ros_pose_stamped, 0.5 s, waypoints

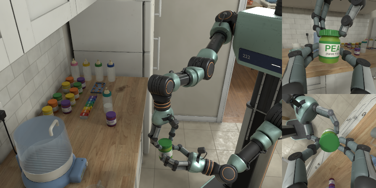R 662 -62 1119, -1 13 -99, 100 -9 -2, 44, tips 0 -31 145, 12 32 146, -12 29 146. L 660 -48 1068, 55 -81 21, -82 -57 -5, 47, tips 0 33 145, 12 -31 147, -12 -31 146. Camera 1188 428 1753, -55 -66 -51, -77 64 0
right_pose: {position: {x: 0.6615, y: -0.0620, z: 1.1186}, orientation: {x: -0.738, y: -0.671, z: -0.040, w: 0.053}}
right_gripper: {position: 0.0443}
right_thumb: {thumb_x: 0.0000, thumb_y: -0.0308, thumb_z: 0.1448}
right_index: {index_x: 0.0115, index_y: 0.0318, index_z: 0.1462}
right_middle: {middle_x: -0.0115, middle_y: 0.0295, middle_z: 0.1463}
left_pose: {position: {x: 0.6597, y: -0.0483, z: 1.0678}, orientation: {x: 0.547, y: -0.310, z: 0.697, w: 0.345}}
left_gripper: {position: 0.0469}
left_thumb: {thumb_x: 0.0000, thumb_y: 0.0328, thumb_z: 0.1451}
left_index: {index_x: 0.0115, index_y: -0.0310, index_z: 0.1467}
left_middle: {middle_x: -0.0115, middle_y: -0.0313, middle_z: 0.1465}

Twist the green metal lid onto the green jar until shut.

right_pose: {position: {x: 0.6615, y: -0.0595, z: 1.1184}, orientation: {x: -0.984, y: -0.166, z: -0.005, w: 0.065}}
right_gripper: {position: 0.0298}
right_thumb: {thumb_x: 0.0000, thumb_y: -0.0077, thumb_z: 0.1374}
right_index: {index_x: 0.0115, index_y: 0.0123, index_z: 0.1413}
right_middle: {middle_x: -0.0115, middle_y: 0.0104, middle_z: 0.1413}
left_pose: {position: {x: 0.6594, y: -0.0486, z: 1.0682}, orientation: {x: 0.547, y: -0.310, z: 0.697, w: 0.345}}
left_gripper: {position: 0.0324}
left_thumb: {thumb_x: 0.0000, thumb_y: 0.0091, thumb_z: 0.1382}
left_index: {index_x: 0.0115, index_y: -0.0103, index_z: 0.1416}
left_middle: {middle_x: -0.0115, middle_y: -0.0117, middle_z: 0.1415}
